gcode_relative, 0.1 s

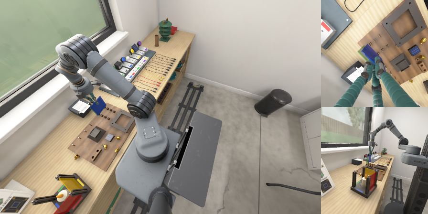R 574 -112 161, 1 0 -100, -100 -5 -1, 7. Base. Camera -30 106 839, 23 -48 -85, -90 -43 0

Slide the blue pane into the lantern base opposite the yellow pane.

G91 G1 X-4.8 Y14.9 Z19.2 A-0.2 B0.2 C3.3 S0.5
